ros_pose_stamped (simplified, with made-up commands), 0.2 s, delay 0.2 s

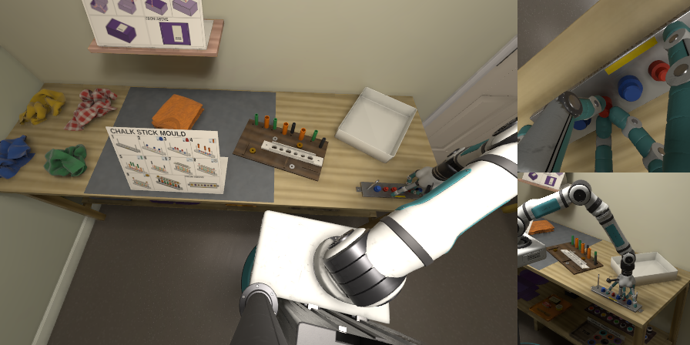R 470 -392 39, 0 0 -100, 99 17 0, 8, tips 0 -10 146, 91 -30 144, 8 10 146, -8 11 146, -89 -29 145. Base. Head 12 64. Camera 2 198 895, 43 9 -90, 21 -98 0
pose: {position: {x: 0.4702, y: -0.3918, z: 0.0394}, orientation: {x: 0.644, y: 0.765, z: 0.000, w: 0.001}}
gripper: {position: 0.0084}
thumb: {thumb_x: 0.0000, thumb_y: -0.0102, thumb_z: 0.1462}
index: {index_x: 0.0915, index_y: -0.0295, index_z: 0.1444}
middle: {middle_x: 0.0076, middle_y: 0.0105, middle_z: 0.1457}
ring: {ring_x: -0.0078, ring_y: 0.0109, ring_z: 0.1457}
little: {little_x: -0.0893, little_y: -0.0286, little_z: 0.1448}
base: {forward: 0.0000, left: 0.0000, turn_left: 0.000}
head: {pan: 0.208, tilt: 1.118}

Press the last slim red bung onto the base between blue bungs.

pose: {position: {x: 0.4687, y: -0.3907, z: 0.0273}, orientation: {x: 0.630, y: 0.776, z: 0.000, w: 0.001}}
gripper: {position: 0.0000}
thumb: {thumb_x: 0.0000, thumb_y: -0.0032, thumb_z: 0.1422}
index: {index_x: 0.0912, index_y: -0.0293, index_z: 0.1446}
middle: {middle_x: 0.0037, middle_y: 0.0048, middle_z: 0.1422}
ring: {ring_x: -0.0046, ring_y: 0.0058, ring_z: 0.1425}
little: {little_x: -0.0894, little_y: -0.0286, little_z: 0.1447}
head: {pan: 0.207, tilt: 1.118}
